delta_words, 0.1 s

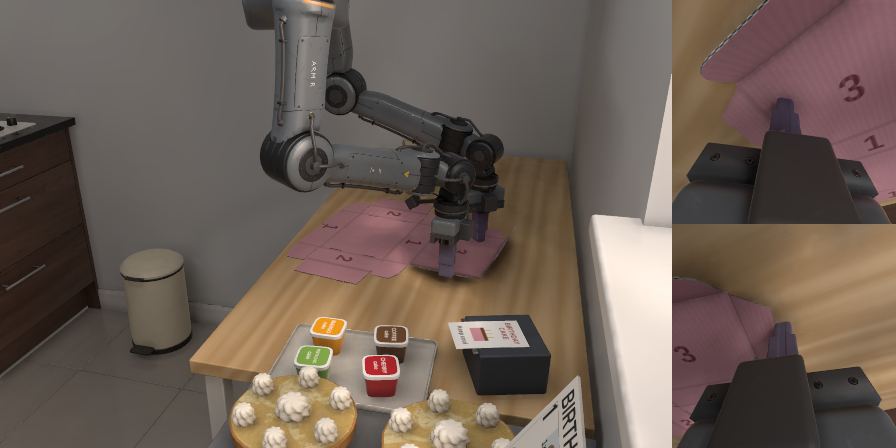R 216 613 1175, -2 100 -4, -46 -5 -89, 0. L 329 634 1392, 0 100 1, -95 1 -30, 0. Base. Camera 648, -1 39 92, 100 2 0

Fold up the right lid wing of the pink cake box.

R left 6 down 17 near 12 tipaway 0 L left 2 down 7 near 1 tipaway 0 B500500500
